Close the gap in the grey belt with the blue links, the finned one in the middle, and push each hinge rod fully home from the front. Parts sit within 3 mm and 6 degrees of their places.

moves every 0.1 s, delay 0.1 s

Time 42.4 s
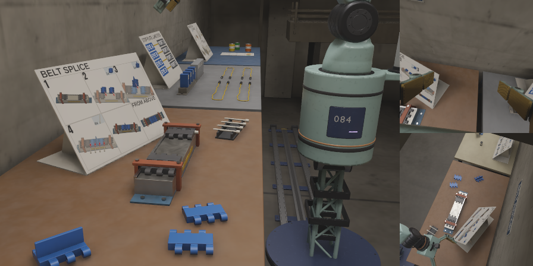C519 R466508617434575509512499599176e602358607

hold
R501500494500498500500
R503501485501495499494
R506502471502491498500
R507503458502487497496
R509504449502485496500
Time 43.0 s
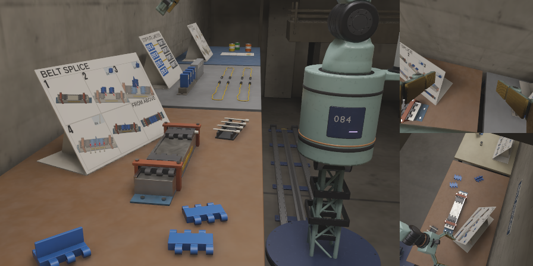C519 R468509608435576504503497600167e602358606

R510505445502483496495
R509503448502484496500
R507501458501487497500
R505500465500489497500
R505499466500489497496
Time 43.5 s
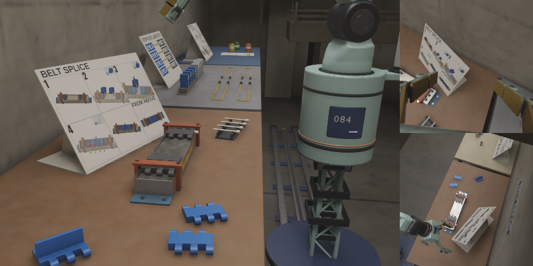C519 R472513585440580493478492597160e602358602

R506502458500487497500
R508505450500484498496
R509508444500482498500
R510509442499481498496
R510510443499481497500
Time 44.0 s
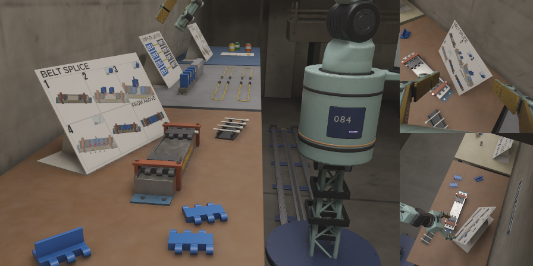C519 R477517562447583482454490588150e598359597

R509512444499481497495
R510514446499481497500
R509515446499481497496
R510517447499482497500
R509519447499482497496
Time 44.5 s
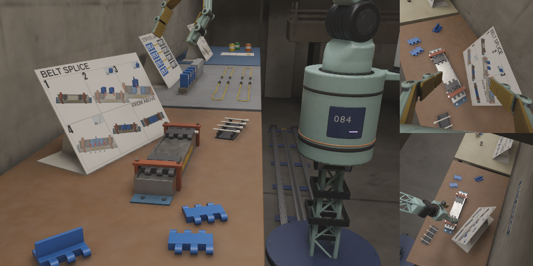C519 R482526533459585468428491569139e589362588

R509521448499482497500
R510521449499483497497
R510523449499483497500
R509524450499483497496
R509525450499484498500
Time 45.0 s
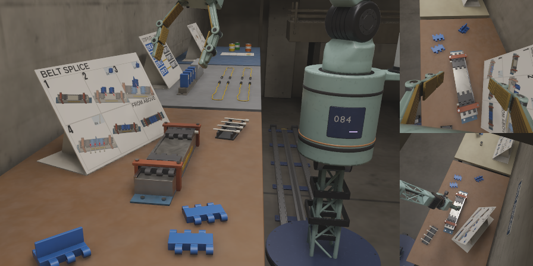C519 R487538506474588460411494544129e575369575

R509526450498484498496
R509527451497485498500
R508528452497485498496
R509528452497485499500
R509529452497485499497
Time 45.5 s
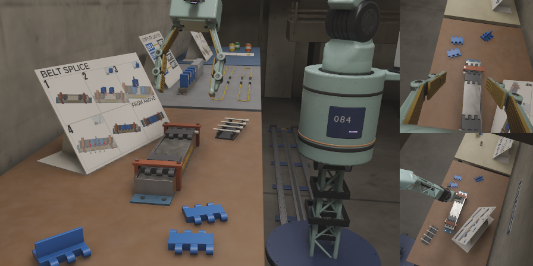C519 R492552481489588454402497518120e561381558

R508531453497486499500
R508531454497486499496
R509531454496487499500
R508532454496487499497
R507532456496487499500
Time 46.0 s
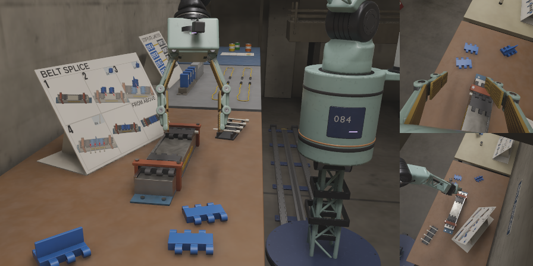C519 R497568456503587451400499493110e549396540

R507530458496488499500
R506524467497491499500
R504517477497494500500
R502508488
hold
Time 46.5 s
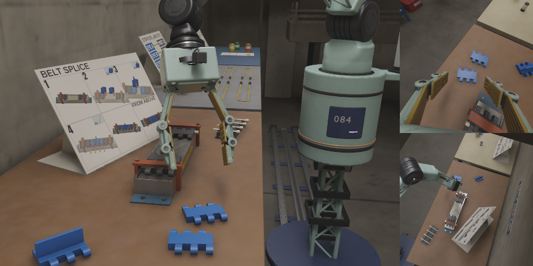C519 R500581439513586451403501475109e542412526

R499500500499500500500
R499500501499500500500
hold
hold
R500506496
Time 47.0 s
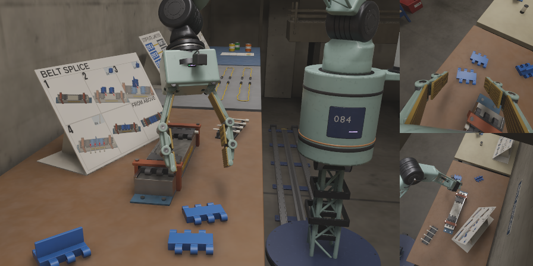C519 R500581439513585449403500475109e541413525

R501514492
R502524486
R503529484
R504531483
R503528483
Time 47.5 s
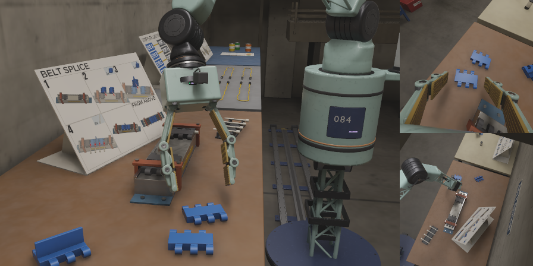C519 R501592433513585450403501475109e539420520

R503521487499501501500
R502515492
R501507496
hold
hold
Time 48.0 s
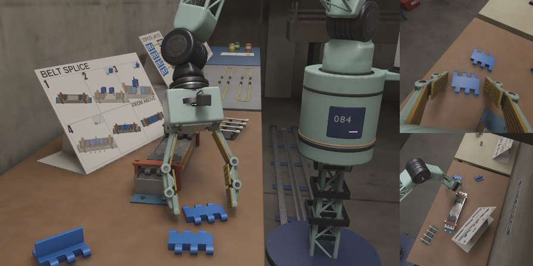C519 R502601428513585449403500476109e537428513

hold
R500500500500500500463
hold
hold
hold
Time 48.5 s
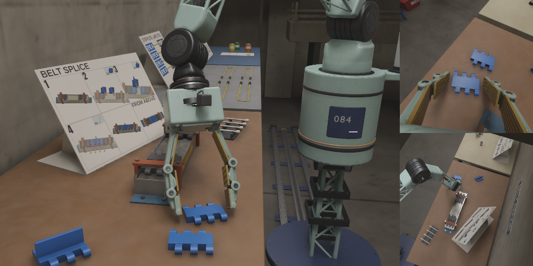C519 R502600428512585449403500476095e537428513

hold
hold
R500498500
R500491500
R500481500
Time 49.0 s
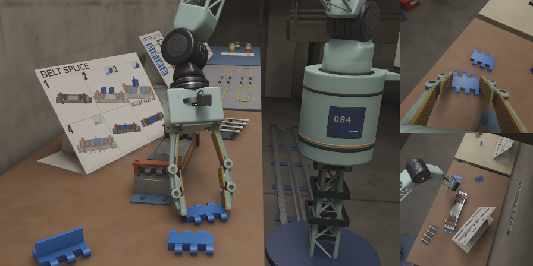C519 R502600428513585449403500476081e537428513

R499467504
R498457509500501500500
R496454519500502500500
R493458529500504501500
R491468540499505501500
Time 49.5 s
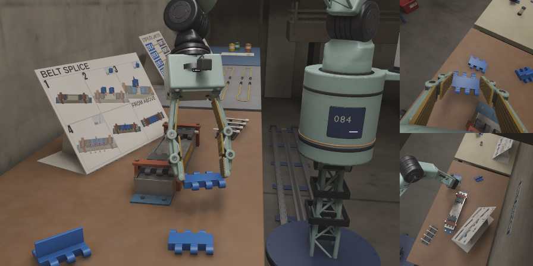C519 R500581433510585448402498479081e543415521

R490476546499505500500
R488485550500506500500
R488489552501506499500
R489493553501506500500
R488496553501507500500
